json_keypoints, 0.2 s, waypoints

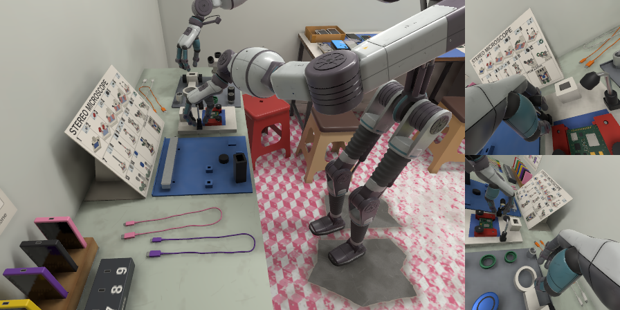R 662 -567 947, 0 0 -100, 87 50 0, 30, tips 21 33 153, 34 83 155, 9 83 155. L 708 -233 861, 7 2 -100, -100 1 -7, 24, tips 21 -35 153, 34 -79 155, 9 -81 154. Base. Camera 882 694 1478, -24 -72 -65, -95 32 -1
{"right": {"points": [661.6, -566.9, 1066.8, 640.5, -579.6, 946.7, 683.7, -554.7, 946.8], "thumb": [21.2, 32.9, 153.2], "index": [33.5, 83.1, 154.8], "middle": [9.2, 83.2, 154.8]}, "left": {"points": [699.3, -235.4, 981.1, 686.4, -233.0, 859.8, 730.2, -233.6, 863.1], "thumb": [21.3, -35.4, 152.5], "index": [33.9, -79.0, 154.5], "middle": [8.6, -80.5, 153.9]}, "base": [0.0, 0.0, 0.000]}

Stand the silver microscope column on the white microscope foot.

{"right": {"points": [661.4, -567.0, 1067.1, 639.8, -580.1, 947.1, 684.0, -554.5, 947.2], "thumb": [21.0, 32.8, 153.6], "index": [33.5, 83.0, 154.8], "middle": [9.3, 83.1, 154.9]}, "left": {"points": [699.4, -235.5, 981.5, 682.5, -233.1, 859.9, 734.3, -233.8, 863.8], "thumb": [21.3, -32.4, 153.5], "index": [33.9, -84.0, 154.5], "middle": [8.8, -84.2, 154.8]}, "base": [-0.1, 0.2, 0.000]}
